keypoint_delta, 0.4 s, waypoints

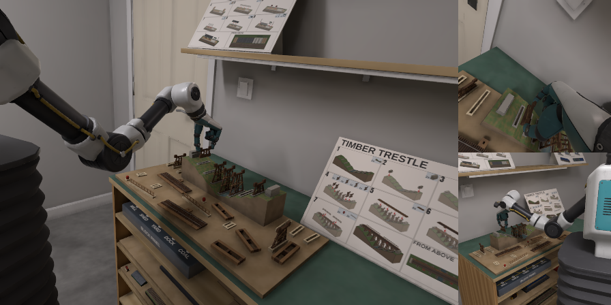R -57 310 953, 1 100 -1, 72 0 69, 33, tips 15 14 124, 15 78 125, 6 45 63, -10 43 56, -22 41 51. Base. Camera 462, 3 32 95, 100 -9 0

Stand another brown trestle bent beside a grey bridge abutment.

R497517502510500513488500493t501515498i501485498m500500500r500500500l501500500 B500500500
